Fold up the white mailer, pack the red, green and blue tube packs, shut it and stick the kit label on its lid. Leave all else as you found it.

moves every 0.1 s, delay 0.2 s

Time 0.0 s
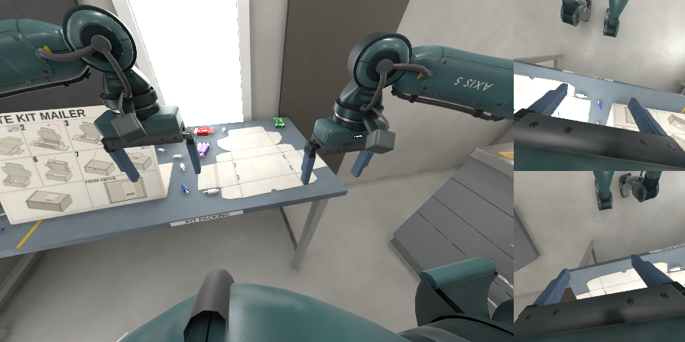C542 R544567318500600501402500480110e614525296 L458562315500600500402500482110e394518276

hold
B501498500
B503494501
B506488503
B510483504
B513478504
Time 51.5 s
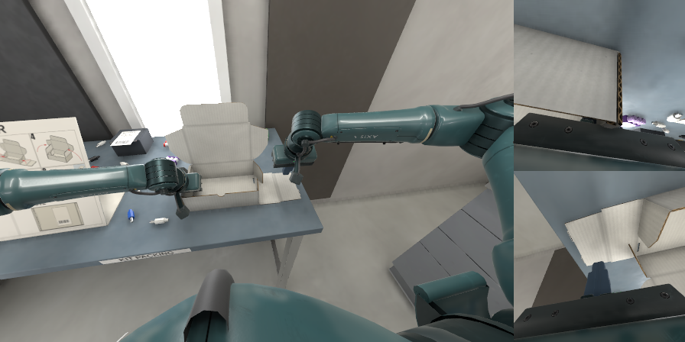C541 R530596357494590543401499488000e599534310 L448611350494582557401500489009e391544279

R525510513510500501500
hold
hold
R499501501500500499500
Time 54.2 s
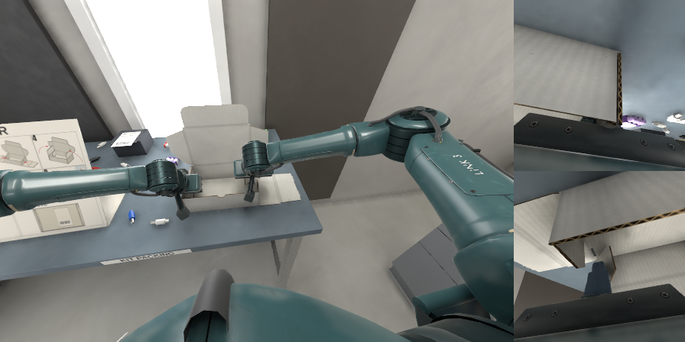C541 R498604363494580560401500489000e573543322 L448612350494582556401500489009e391544279

R488502514
R492501513
R495501511
R498501508
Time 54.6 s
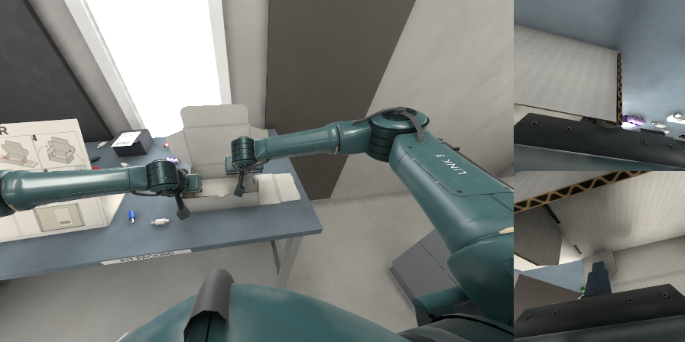C541 R492604368494580560401500489000e566543323 L448612350494582556401500489009e391544279

R500498503
R504483493
R510469483
R523471483
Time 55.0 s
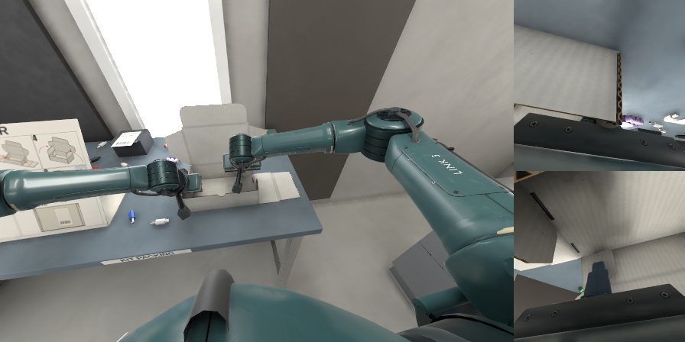C541 R491603370493580559401500489000e565543323 L447612351492582556401500487009e391544280

R536482488
R545490492
R547496495
R547505499
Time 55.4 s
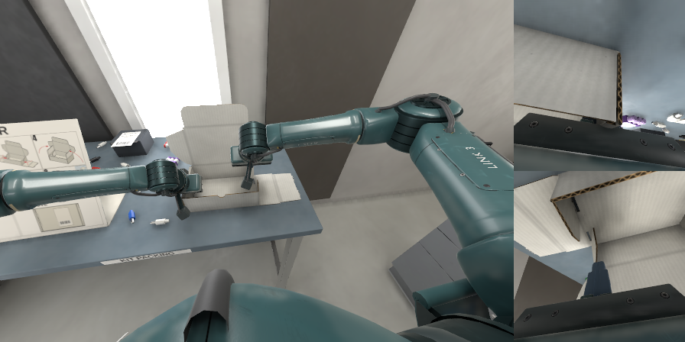C541 R501592362493580560401500489000e577537321 L448612350494582556401500489009e391544279

R547513502
R546518504
R546520505
R546520505
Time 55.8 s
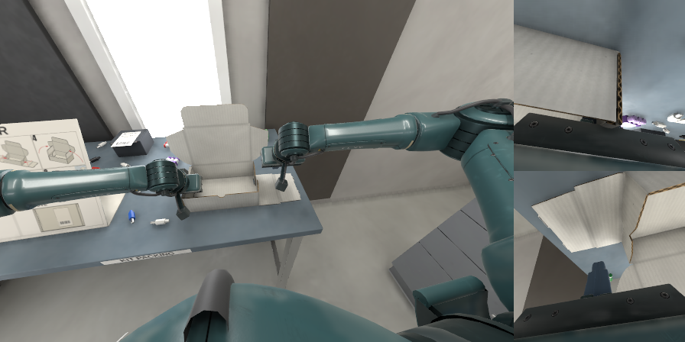C541 R522593361493580560401500489000e597537312 L448612350494582556401500489009e391544279

R542518504
R526512503
hold
hold
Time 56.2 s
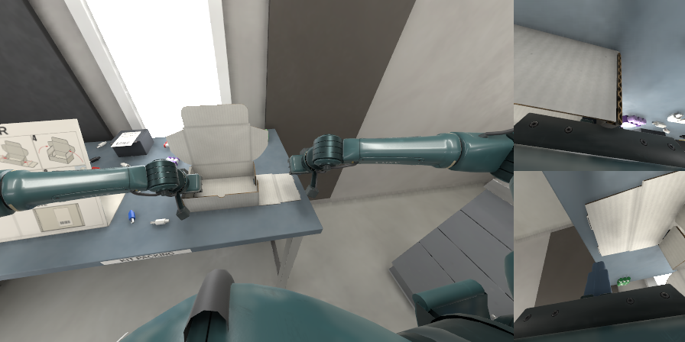C541 R541601362493580560401500489000e612541301 L448612351494582556401500489009e391544279

hold
R498514501e496502503 L497515501
R497527501e494506507 L497516501
R497525502
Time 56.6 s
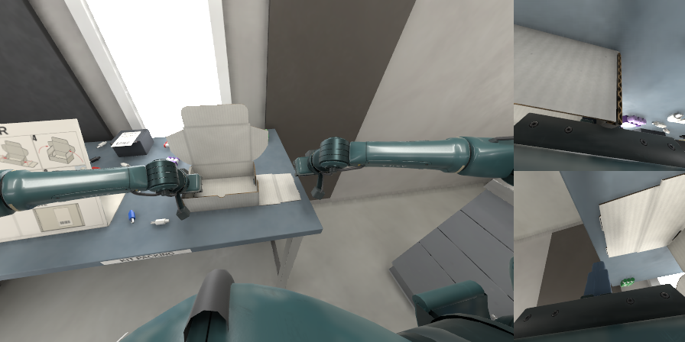C541 R544602362493580560401500489000e613542300 L448612350494582556401500489009e391544279

R497517501
R497511500
R496507500
R492504500
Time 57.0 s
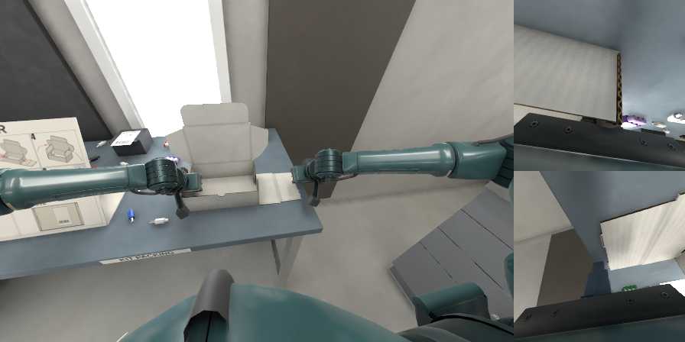C541 R543610363493580560401500489000e611543302 L448611351494582557401500489009e391544279

R488503500500500500500
R489502500 L498516502
R493501501
R494499501
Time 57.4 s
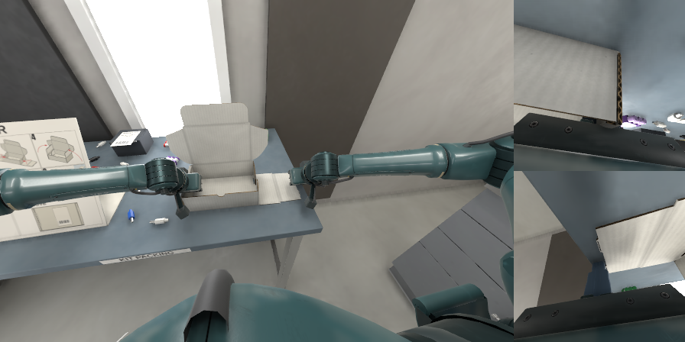C541 R541611362495580560400501490000e609544304 L447611351494582556401500489009e391544279

R493496500
R493492500
R492490500
R491488499
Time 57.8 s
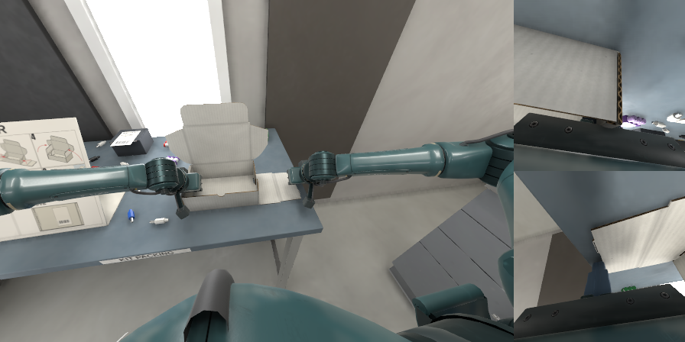C541 R540610362495580560400501491000e608544304 L447611351494582556401500489009e391544279

R489487499
R487486499
R486487499
R488493499
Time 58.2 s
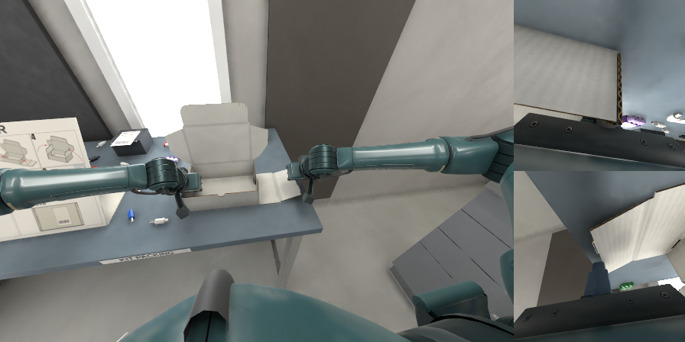C541 R539605362495580560400501491000e608542304 L447611351493582556401500489009e391544279

hold
hold
hold
hold
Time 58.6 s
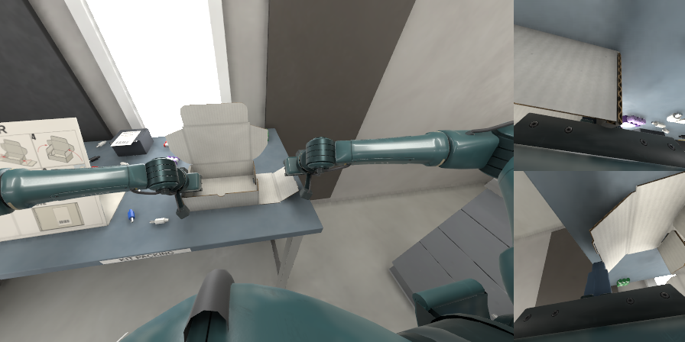C541 R537601362495579561400501491000e607540305 L447611351493583556401500489009e391544280

R507510501
R517519502
R515524502
R506522502
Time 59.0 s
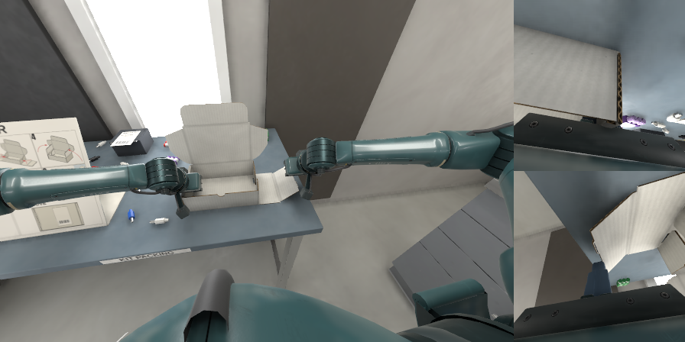C541 R538602362495579561400501490000e608541304 L448611351494583556401500489009e391544280

R495514500
R487504499
R489494500
R490488500
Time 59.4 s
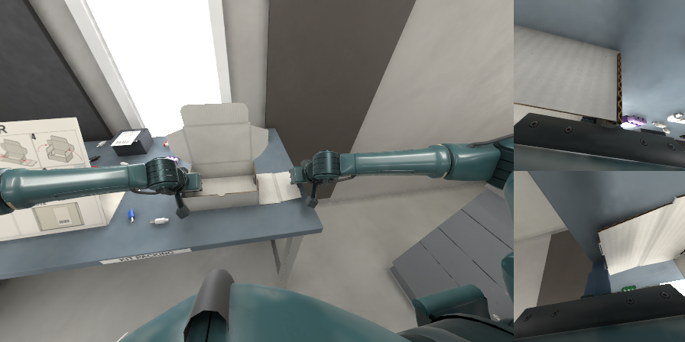C541 R541611362494580560401500490000e610545303 L448611351494583556401500489009e391543279

R488486500
R486486499e493491506
R484488499
R483490498
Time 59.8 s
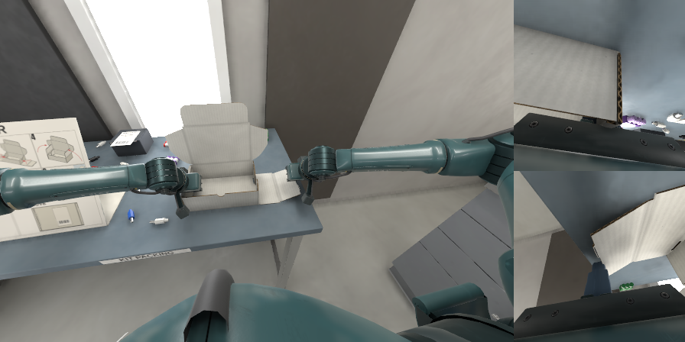C541 R539606362495580560400501491000e608543305 L447611351493583556401500489009e391544280

R482490498
R481488498499499501513
R482485498
R484482499499499500525
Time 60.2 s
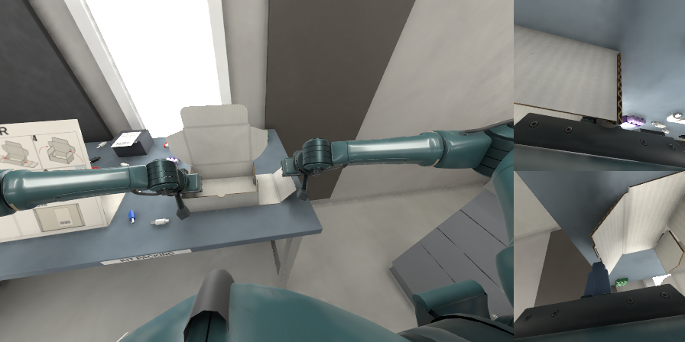C541 R534601362495579561400501490000e605541307 L447612351493583556401500489009e391544280

R484479500
R482481500499500500520
R479484500
R478488499500500500517
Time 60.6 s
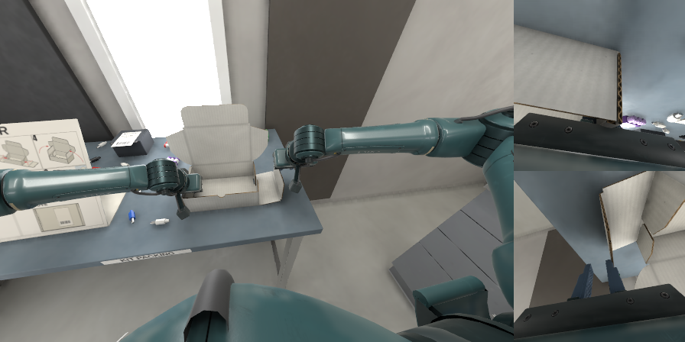C541 R527592361494580560401501489027e601537310 L448612351494583556401500489009e391544280

R476492499
R475495499500500500517
R475499499e479494509
R477504499500500501518
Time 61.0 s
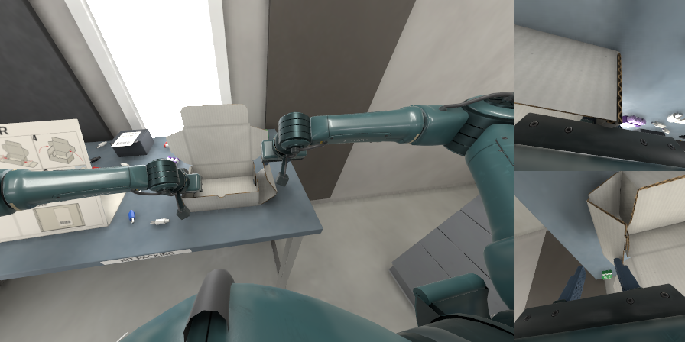C541 R518586360494580560401501490052e593534314 L448612351494583556401500489009e391544280

R478509499
R478512500
R478516499
R479519499
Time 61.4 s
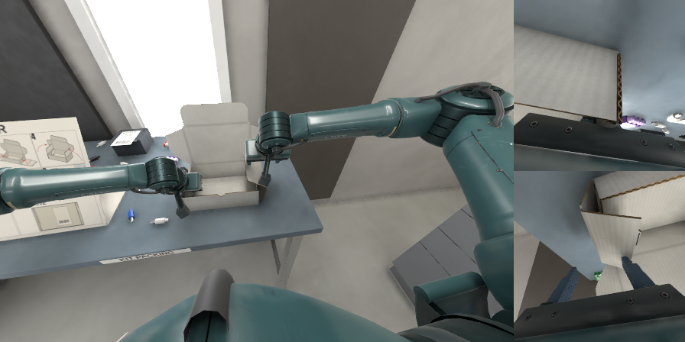C541 R508586359493580560401500490079e584532318 L448611351494583556401500489009e391543280

R487521500
R496520501
R499514501
hold
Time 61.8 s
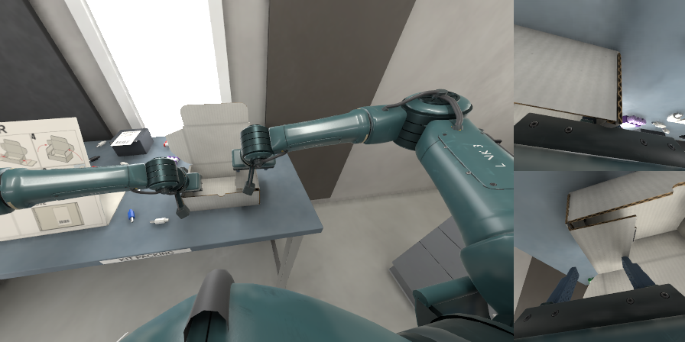C541 R500593358494580560401500490079e576536321 L448611351494583556401500489009e391543280

hold
hold
hold
R500508502499500499486
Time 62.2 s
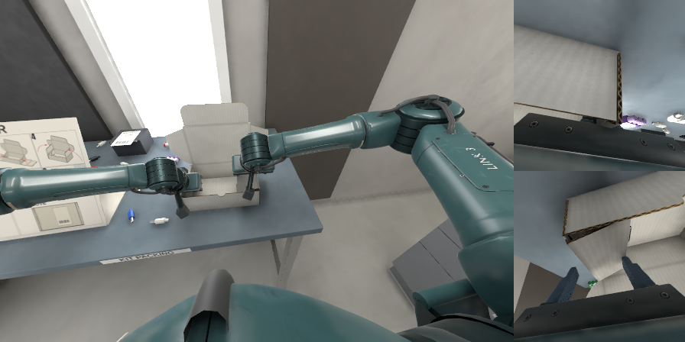C541 R499596358494580560401500490079e575538321 L448611351494583556401500489009e391543280

R499515502499500499470
R500517502
R503515501500500500468
R506514502
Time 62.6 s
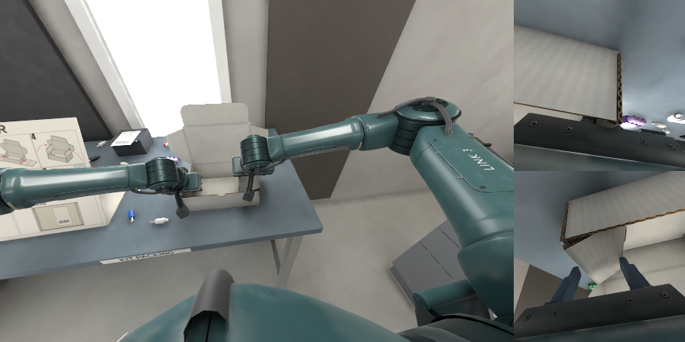C541 R499599358494580560401500490066e575539321 L448611351494583556401500489009e391543280

R509516502499501499471
R508513503
R507510503500500499470
hold
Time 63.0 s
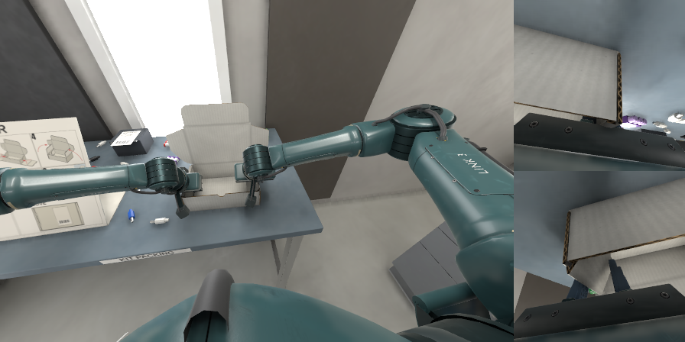C541 R501604358493580560401500489030e576542321 L448611351494583556401500490009e391543280

hold
hold
hold
hold
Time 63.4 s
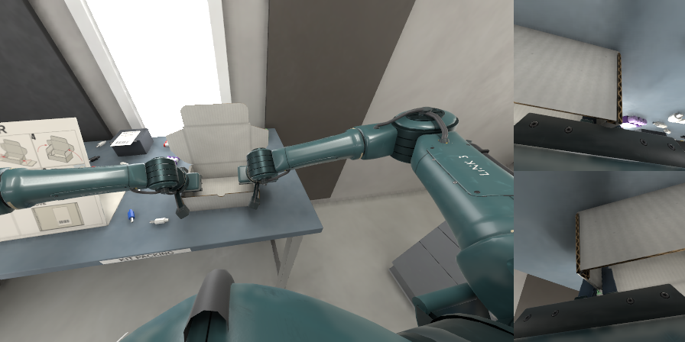C541 R503606358494580560401500489009e577543321 L448611351494583556401500490009e391543280

hold
R499504501500501500509
R499508501
R499512501499500500509
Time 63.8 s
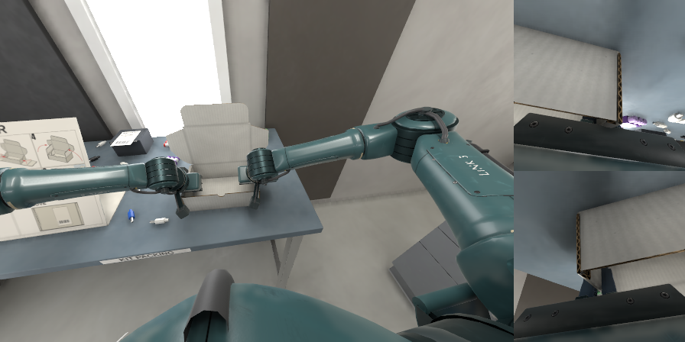C541 R503606358494580560401501489008e577542321 L448611351494583556401500490009e391543280

R499517501499500500500
R499519501
R499520501
R499523501
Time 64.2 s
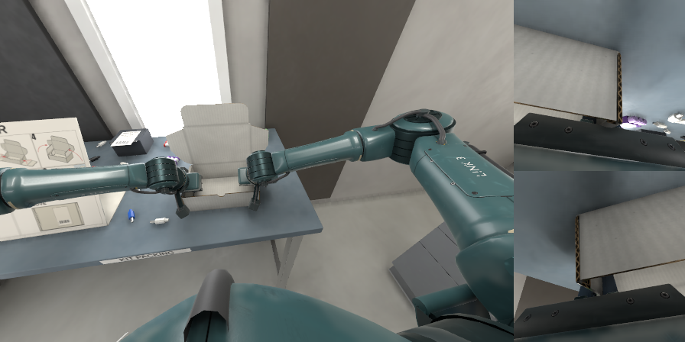C541 R503607359494579561401500490010e577544321 L448611351494583556401500490009e391543280

R499526501
R499527501
R499527502
R499527502
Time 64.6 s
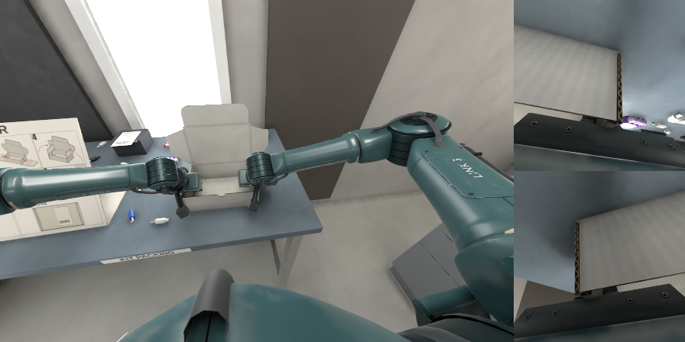C541 R503609359495581559400500490010e576545322 L448611351494583556401500489009e391544280

hold
hold
hold
hold
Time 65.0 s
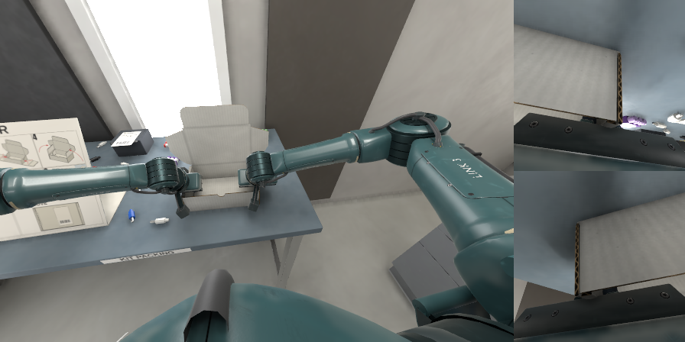C541 R503610359495582557400500490010e576545322 L448611351494583556401500489009e391544280

hold
hold
hold
hold
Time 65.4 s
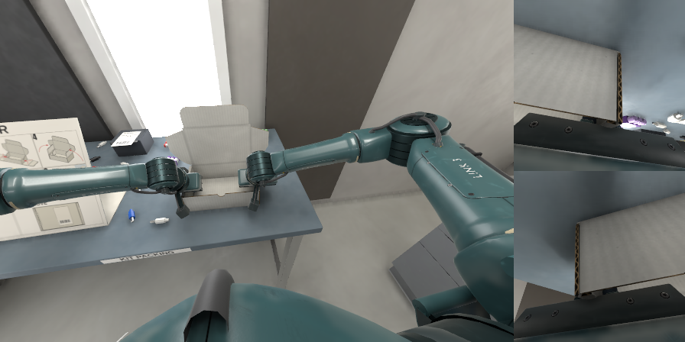C541 R503610359494582557400500490010e576545322 L448611351494583556401500489009e391544280

hold
hold
hold
hold
hold
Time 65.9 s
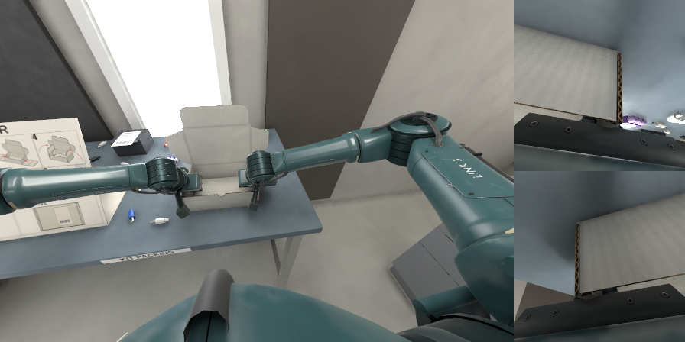C541 R503610359494582557400500490010e576545322 L448611351494583556401500489009e391544280

R502519502504499500490 L498508504505500501519
R504515501 L499500506
R504514501 L499491506
R504514501505499500500 L499483504
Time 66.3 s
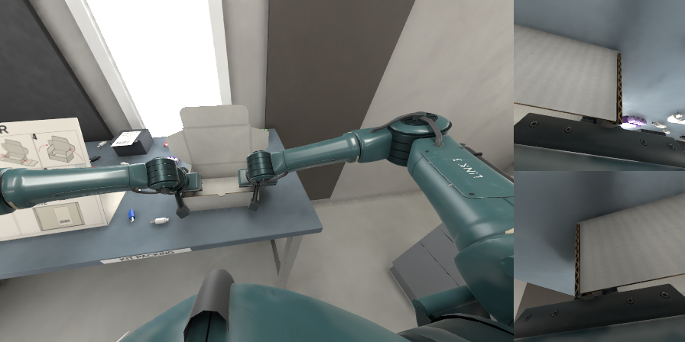C541 R503610358494582556400500490010e577545321 L448611351494583556401500489011e391544280

L501467497
R504514502 L500455492502501500472
L492460495501505498500
L483470502501509497500
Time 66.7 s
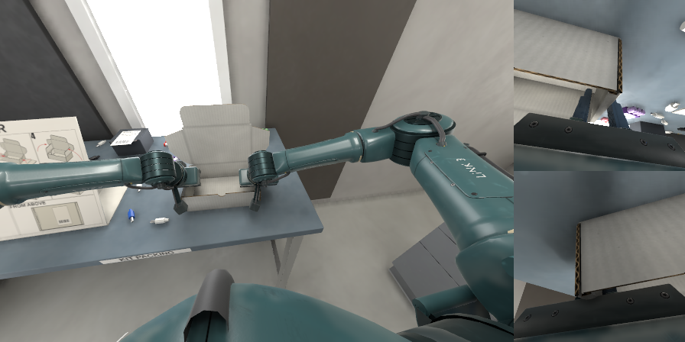C541 R503610358494582557401499490009e578544320 L448602350493580559401500489028e390540278

L475479510502513496500
L470486516503516494500
L470490521502515494500
L474491527502512496500
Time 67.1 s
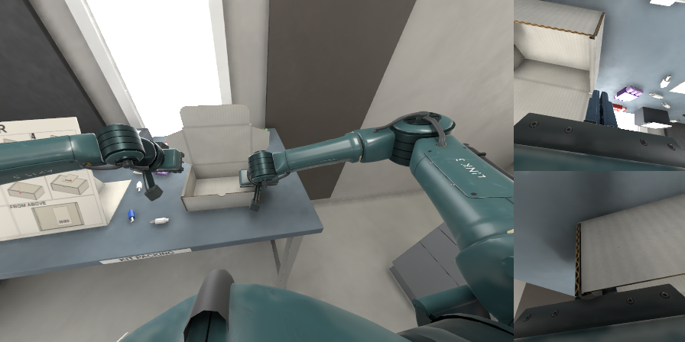C541 R503610358493582557401499490009e578544321 L441587350504579561400504502000e382534268

L483492539501507498500e507498511
L492494544e516497524
L504497526500501500500e513499519
L512501502e504498505
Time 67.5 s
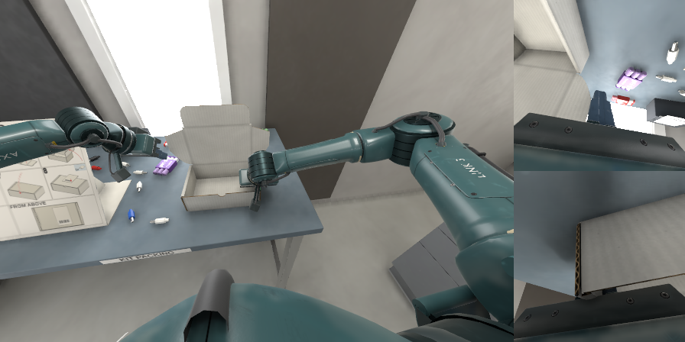C541 R503610358494582557401499490009e578545321 L430583363521576561403511520000e380535265

L513501488
L513502484
L517504483
L521504483
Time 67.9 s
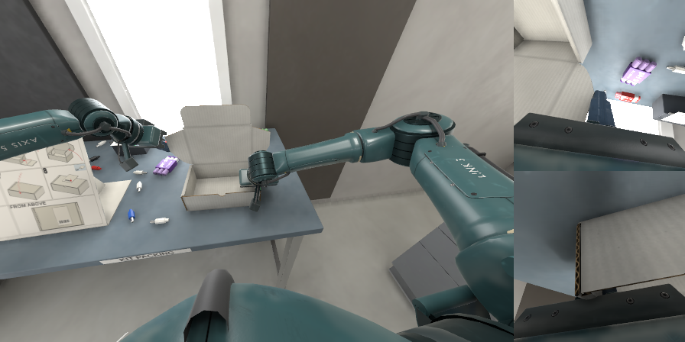C541 R503610358494582556400499490009e578544321 L433581367521576561403511520000e383534269

L524503487
L525503490
L525503491
L523504491
